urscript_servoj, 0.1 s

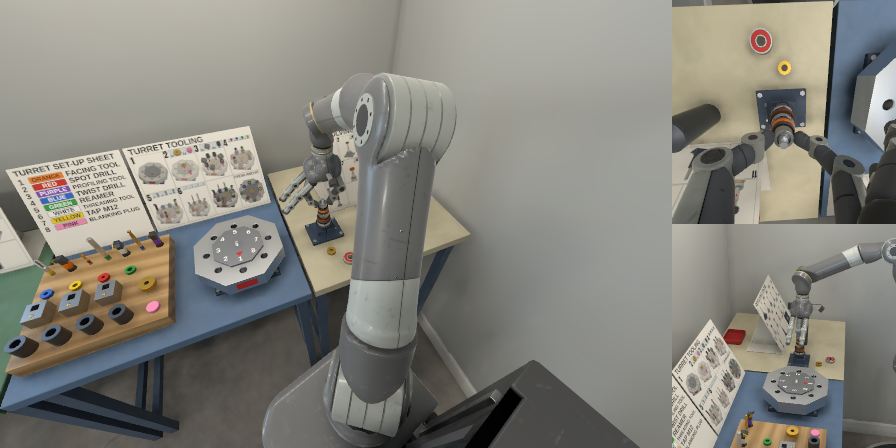R joints 50 27 29 95 -32 73 -109, 554 -255 1004, 1 3 -100, 34 94 3, 24, tips 0 -25 176, 30 124 157, 0 22 178, -30 124 157. Torso joints 715. Base. Head -37 46. Camera 4 108 1585, 55 -42 -72, -61 -80 0
servoj([0.8758, 0.4629, 0.4997, 1.6578, -0.5638, 1.2741, -1.8983])
rq_move(215)
set_thumb([0.000, -0.025, 0.176])
set_index([0.030, 0.124, 0.157])
set_middle([0.000, 0.022, 0.178])
set_ring([-0.030, 0.124, 0.157])
set_torso([0.715])
set_base([0.000, 0.000, 0.0000])
set_head([-0.6501, 0.8107])

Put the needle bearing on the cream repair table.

servoj([0.8767, 0.4546, 0.5008, 1.6504, -0.5647, 1.2916, -1.9079])
rq_move(244)
set_thumb([0.000, -0.016, 0.173])
set_index([0.030, 0.117, 0.163])
set_middle([0.000, 0.009, 0.173])
set_ring([-0.030, 0.117, 0.163])
